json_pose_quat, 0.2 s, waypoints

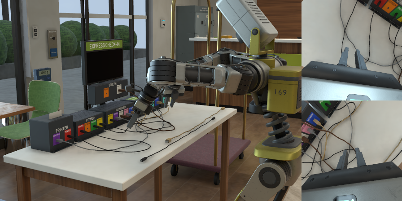R 555 -125 111, 41 -29 -86, -58 -81 0, 24. L 481 294 111, 46 21 -86, 41 -91 0, 21. Base. Camera -467 1532 523, 55 -81 -20, -83 -56 0
{"right": {"position": [0.555, -0.125, 0.111], "rotation": [0.078, 0.919, -0.295, 0.249], "gripper": 0.024}, "left": {"position": [0.481, 0.294, 0.111], "rotation": [0.056, -0.944, -0.202, -0.255], "gripper": 0.021}, "base": [0.000, 0.000, 0.000]}

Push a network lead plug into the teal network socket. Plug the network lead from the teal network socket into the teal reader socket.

{"right": {"position": [0.546, -0.175, 0.109], "rotation": [0.089, 0.905, -0.335, 0.245]}, "left": {"position": [0.473, 0.272, 0.108], "rotation": [0.071, -0.930, -0.259, -0.251]}}
